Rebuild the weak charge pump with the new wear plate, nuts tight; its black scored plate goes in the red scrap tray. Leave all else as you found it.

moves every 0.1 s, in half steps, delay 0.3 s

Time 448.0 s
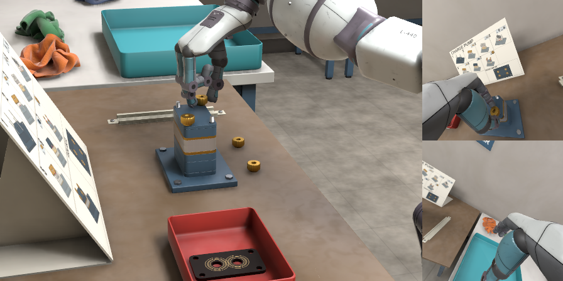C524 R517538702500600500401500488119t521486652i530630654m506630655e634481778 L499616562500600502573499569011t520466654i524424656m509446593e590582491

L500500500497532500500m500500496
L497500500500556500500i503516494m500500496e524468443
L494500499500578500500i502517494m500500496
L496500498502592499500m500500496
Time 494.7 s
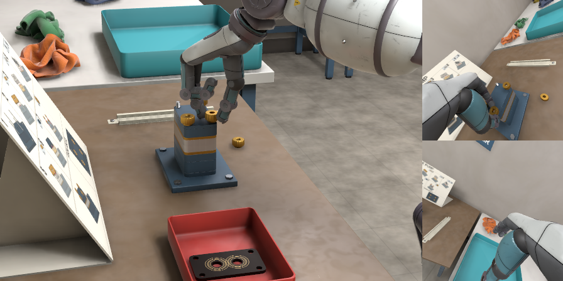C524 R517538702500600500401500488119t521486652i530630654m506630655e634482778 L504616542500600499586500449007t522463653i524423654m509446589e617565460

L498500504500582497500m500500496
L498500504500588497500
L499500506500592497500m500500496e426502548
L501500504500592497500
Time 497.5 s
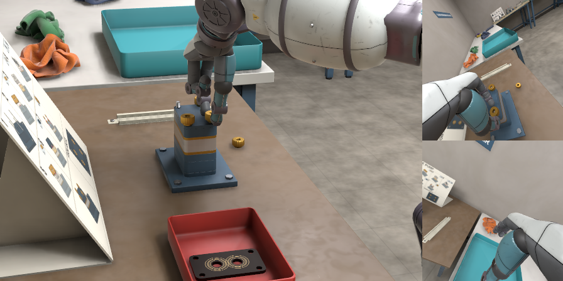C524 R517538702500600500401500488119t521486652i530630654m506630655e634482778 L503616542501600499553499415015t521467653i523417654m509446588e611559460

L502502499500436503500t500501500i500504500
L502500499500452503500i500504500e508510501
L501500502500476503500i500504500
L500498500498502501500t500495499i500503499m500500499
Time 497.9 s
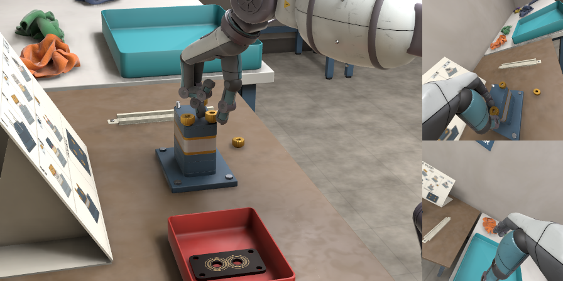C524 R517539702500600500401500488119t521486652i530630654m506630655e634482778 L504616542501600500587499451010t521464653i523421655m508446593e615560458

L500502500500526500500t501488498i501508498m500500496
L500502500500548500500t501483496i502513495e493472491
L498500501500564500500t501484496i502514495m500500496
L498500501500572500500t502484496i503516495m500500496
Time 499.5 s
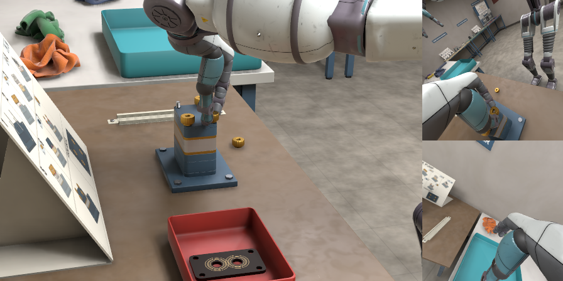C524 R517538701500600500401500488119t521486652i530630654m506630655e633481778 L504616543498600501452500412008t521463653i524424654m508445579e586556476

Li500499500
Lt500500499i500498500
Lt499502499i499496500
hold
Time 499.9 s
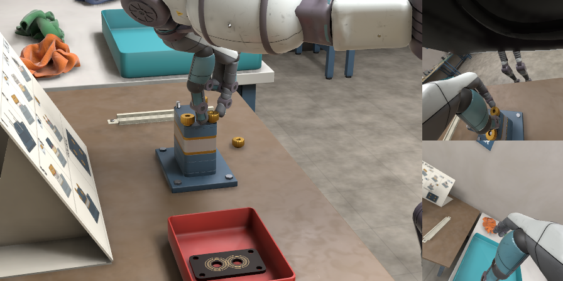C524 R517539702500600500401500488119t521486652i530630654m506630655e633482778 L504616543499600501431500428012t522466654i524423654m508445580e582556480

L500500500500486500500
L499500498500460500500
L499500496500432500500t500499500e552506452
L499500496501408502500i500499500m500501504
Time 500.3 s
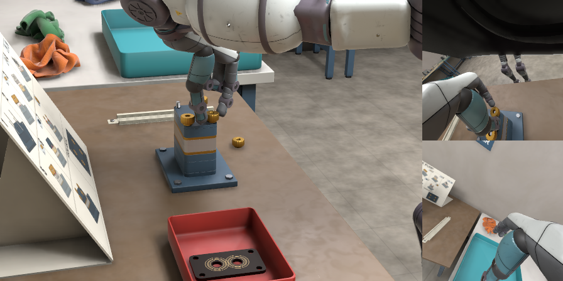C524 R517538702500600500401500488119t521486652i530630654m506630655e634482778 L504616544500600500431500427016t521468653i523419654m508445580e582556480

L499500496501396502500m500502504
L499500496501392502500m500502504e591496432
L499498496502398503500i500499500m500501504
L500498497504410505500
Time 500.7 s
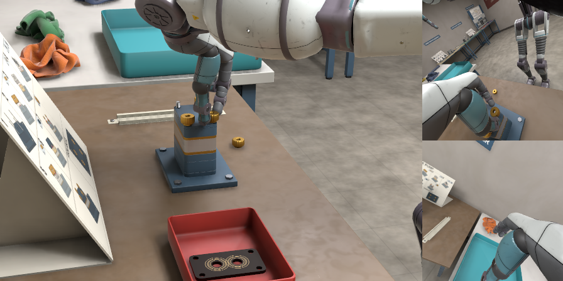C524 R517539702500600499401500488119t521486652i530630654m506630655e634482778 L504616543500600499468499405015t521468653i523419654m508445581e590557473

L500500497504418505500i499500500m500498507
L500500497502422503500t501496500i500503500m500498506e553502474
L502500499502422503500e548534490
L502500499500424503500i500504500e545568508
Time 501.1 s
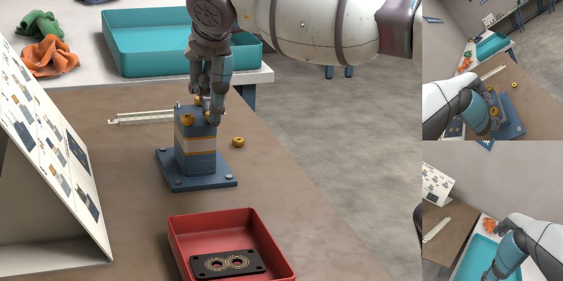C524 R517538702500600499401500488119t521486652i530630654m506630655e634482778 L503616543501600499537498407015t521468653i523417654m509447587e606556461

L503502498500428503500t500502500i500504500e535572516
L499498498500438503500i500504500
L500500500500462503500i500501500
L500502500497490502500t501494499i501505499m500500499
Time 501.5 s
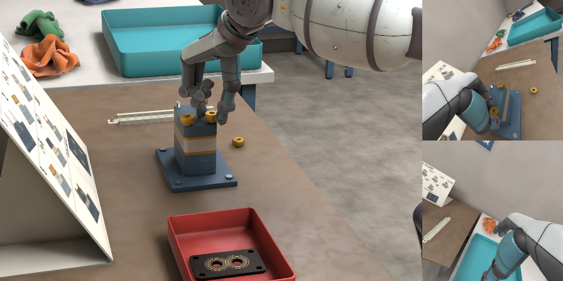C524 R517539702500600500401500488119t521486652i530630654m506630655e634482778 L504616542501600500584499446011t521465653i523421655m509446593e617566460

L500500497498518501500t501487498i501510497m500501496
L500500500500540500500t501483496i502514495
L498500501500560500500i502514495m500500496
L500500503500574500500t501485496i502515495m500500496e472460494
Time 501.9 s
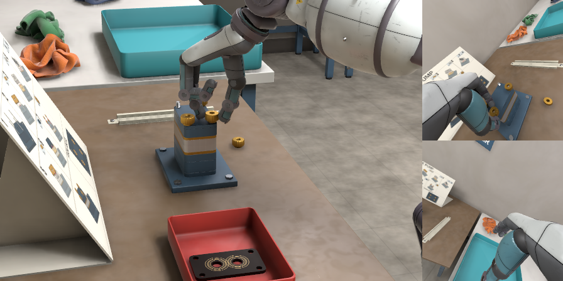C524 R517538702500600500401500488119t521486652i530630654m506630655e634482778 L504616542500600500594500465011t521466653i524423655m509445592e618568461

L500500503500580500500m500500496e461450495
L498500501502580499500m500500496
L497500502500582497500m500500496
L498500504500588497500
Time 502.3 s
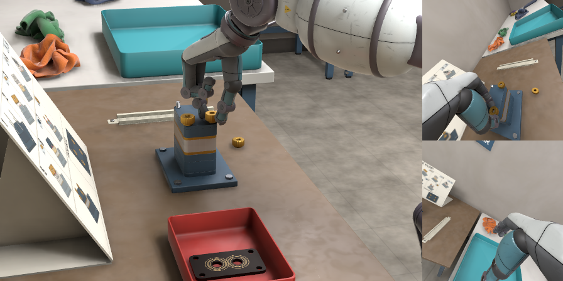C524 R517538702500600500401500488119t521486652i530630654m506630655e634482778 L504616542500600499569500427008t521463653i524424654m509446586e613560459

L500500503500592497500m500500496
L501500504500592497500e422498553
L501500504499592498500
L502500506499594498500m500498499
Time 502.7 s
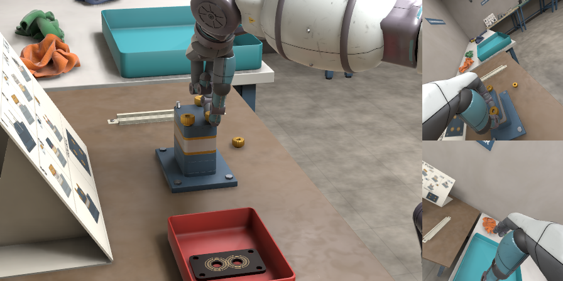C524 R517538702500600500401500488119t521486652i530630654m506630655e633482778 L504616543499600499516500401008t521463653i524424654m509446582e601561466

L502500506498586497500t501492498i501507498m500499500
L501498504498568497500t500499500i500499500m500501501e438484548
L501498504498546497500t499500500m500501501
Lt499500500i500499500
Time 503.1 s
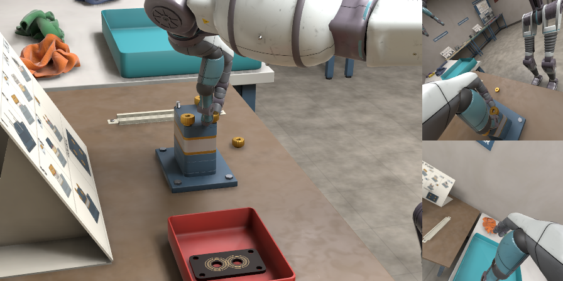C524 R517538702500600500401500488119t521486652i530630654m506630655e633481778 L504616543498600501453500412009t521464653i524424654m509445579e587560477

Li500499500
Lt500500499
Lt500501499i500498500
L500500500500488500500
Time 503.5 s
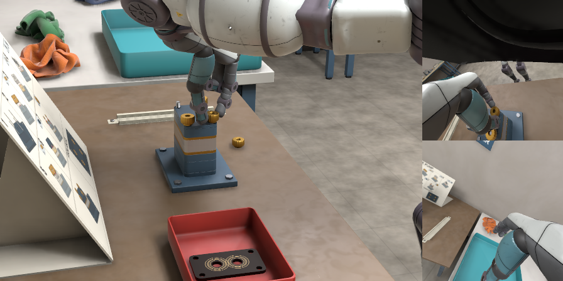C524 R517539702500600500401500488119t521486652i530630654m506630655e634482778 L504616543499600500431500428011t521466653i524423654m509446580e582558481

L498500501500466500500
L499500498500446500500
L499500498501434502500
L499502496501428502500t500499500e560506451
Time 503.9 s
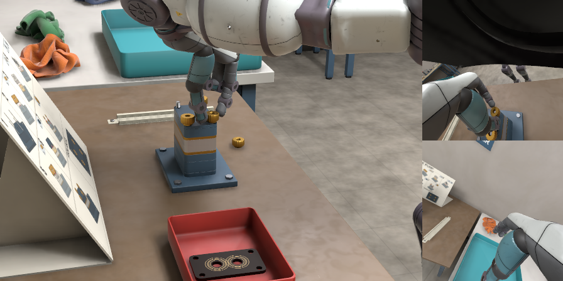C524 R517539702500600500401500488119t521486652i530630654m506630655e634482778 L504616544500600500435500424014t521468652i524421654m509446580e584559480

L500500497501426502500
L500498497501426502500
L499500498502426503500
L499500498502426503500e562494457
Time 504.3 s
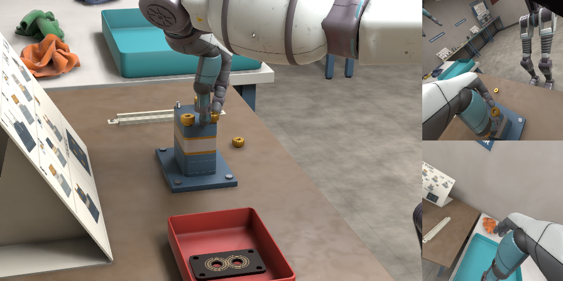C524 R517538702500600500401500488119t521486652i530630654m506630655e634482778 L503616543500600499477499403014t521468652i524421654m509446580e594560471

L500500497502426503500
L500498497502426503500
L503500498502426503500
L502500499501426502500t500498501i499500501m500500513
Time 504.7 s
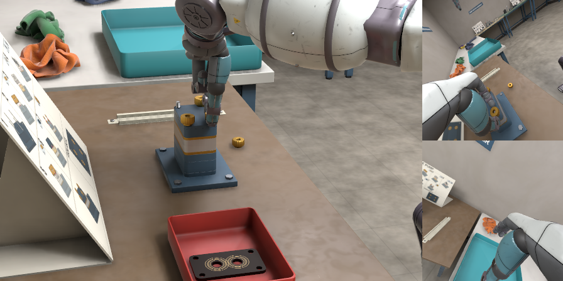C524 R517538702500600499401500488119t521486652i530630654m506630655e634482778 L503616543501600499529498404014t521467653i524421654m509446580e606559463

L502498499501426502500t501497501i500502501
L502500499500430503500t500496500i500503500
L502500499500436503500t501500500i501506500
L500500500500452503500t500499500i500501500
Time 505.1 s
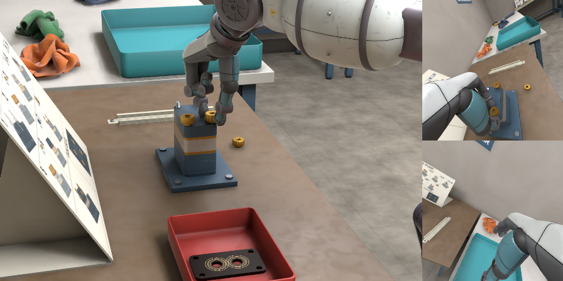C524 R517538702500600500401500488119t521486652i530630654m506630655e634482778 L503616542501600499569499427013t521467653i523420654m509446583e613558459

L500500500500476503500t501493498i501506498m500500499
L500500500498502501500t501486497i501511496m500501496e501492494
L500500500498526501500t502482495i502515495
L498500501500548500500m500500496e493470491
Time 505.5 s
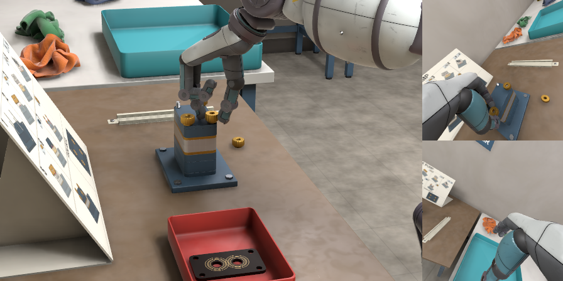C524 R517538702500600500401500488119t521486652i530630654m506630655e634482778 L503616542501600500594499465011t521466653i524423655m509446593e616562459

L498500501500562500500m500500496
L498500501502570499500i503515495m500500496
L498500504502576499500m500500496
L498500504502578499500
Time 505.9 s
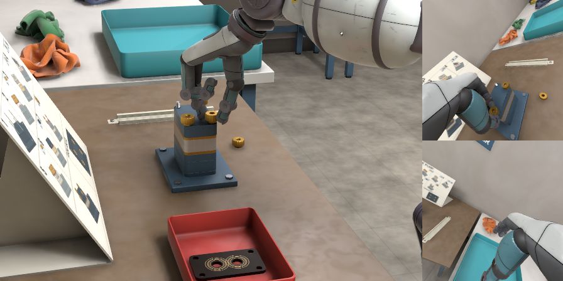C524 R517538702500600500401500488119t521486652i530630654m506630655e634482778 L504616542500600499584500445008t522463653i524424655m509446588e614557457

L498500504502582499500i502515495m500500496
L499500506500588497500e437506539
L499500506500592497500m500499497
L499500506499592498500
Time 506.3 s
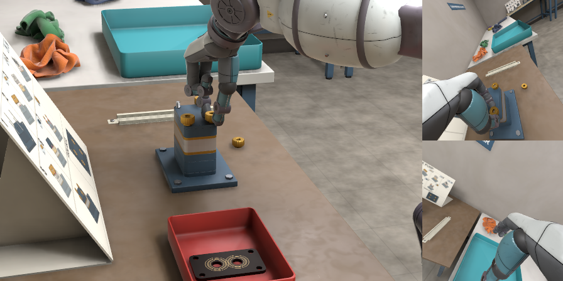C524 R517538702500600500401500488119t521486652i530630654m506630655e633482778 L504616542499600499544500410008t522463653i525424654m509446583e607557461

L499500506499592498500
L501498507499594498500t500485496i502514496m500499499e418490564
L502498506498584497500t500493498i501507498
L499498506498568497500t500499500i500499500m500501500
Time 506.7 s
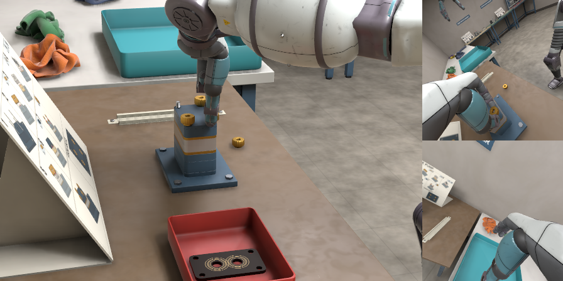C524 R517538702500600500401500488119t521486652i530630654m506630655e633482778 L504616543498600500482500402008t522464653i524424654m509445580e593558471

L501500504498544497500t499500500m500501501
Lt499500500i500499500
Lt499500500i500499500
L501500502t500501500i500498500
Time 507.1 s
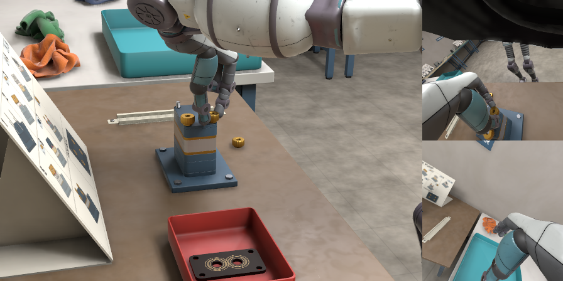C524 R517539702500600500401500488119t521486652i530630654m506630655e633481778 L504616543499600501437500422010t523465653i524424654m509445579e584556479

Lt500502499i500497500
hold
L498500501500484500500
L498500501500460500500
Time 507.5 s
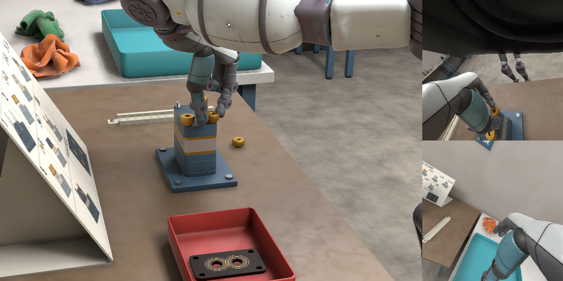C524 R517538702500600500401500488119t521486652i530630654m506630655e634482778 L504616543500600500431500428013t523467653i524422654m509445580e581556481

L500500497500432500500t500499500e552504452
L501500494501410502500i499498500m500501505
L499498493501396502500t499498501
L501500494502392503500e593500430
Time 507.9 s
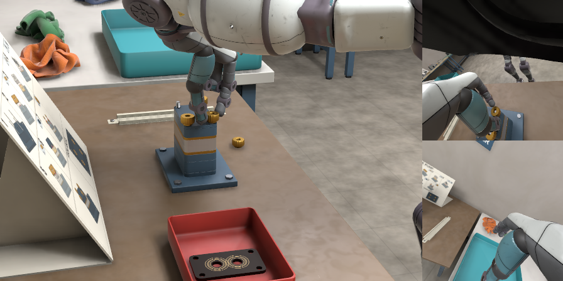C524 R517539702500600500401500488119t521486652i530630654m506630655e634482778 L504616544500600499441499420015t522469653i524420655m509445580e584557479

L499498496502398503500
L500498497504410505500
L499500498504418505500t500498500m499499508
L500500497502420503500t500494500i500503501
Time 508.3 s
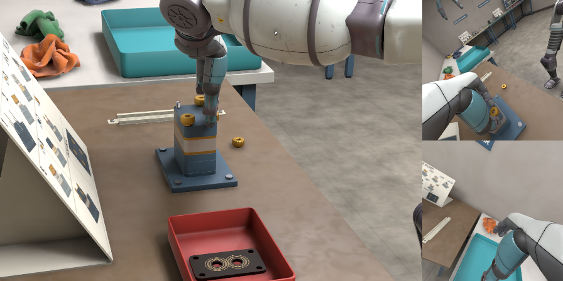C524 R517538701500600500401500488119t521486652i530630654m506630655e634482778 L503616543501600498515498401014t522467653i523418654m509446585e603557464

L503500498502422503500m500499506e548534490
L502500499501424504500t500499499i500505500e547572509
L502502499500428503500i501507499e535576519
L500500497500438503500i501507500
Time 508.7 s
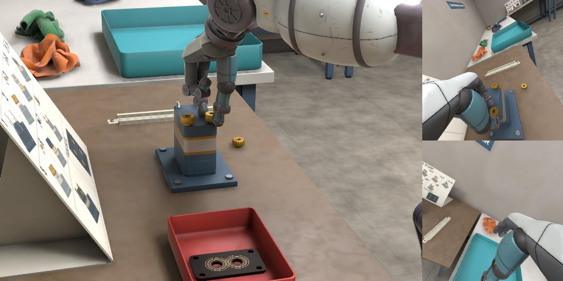C524 R517538702500600499401500488119t521486652i530630654m506630655e634482778 L503616542501600499562498421013t521466654i523418655m508446591e611556459

L500500500498462501500t501495499i501504499
L500500500498490501500t502488498i502509497m500500497
L500500500498518501500t502482496i502515495m500501496
L500500500498540501500t502482496i502515495m500501496
